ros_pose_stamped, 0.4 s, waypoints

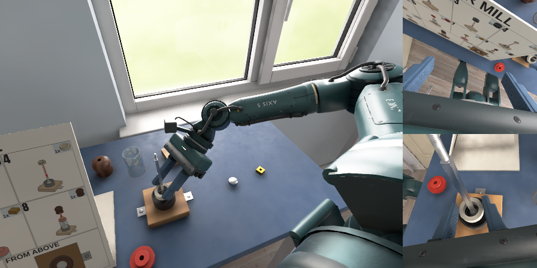R 375 -130 77, -4 76 -64, 100 6 0, 38. L 392 141 307, 0 0 -100, 0 -100 0, 110. Base. Head -35 40. Camera 99 -48 467, 63 -44 -64, -57 -82 0
right_pose: {position: {x: 0.3754, y: -0.1295, z: 0.0770}, orientation: {x: -0.623, y: -0.659, z: -0.289, w: 0.307}}
right_gripper: {position: 0.0384}
left_pose: {position: {x: 0.3920, y: 0.1411, z: 0.3075}, orientation: {x: 1.000, y: 0.001, z: 0.000, w: 0.000}}
left_gripper: {position: 0.1100}
base: {forward: 0.0000, left: 0.0000, turn_left: 0.000}
head: {pan: -0.605, tilt: 0.695}

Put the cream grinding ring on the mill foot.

right_pose: {position: {x: 0.3768, y: -0.1294, z: 0.0717}, orientation: {x: -0.623, y: -0.659, z: -0.288, w: 0.307}}
right_gripper: {position: 0.0294}
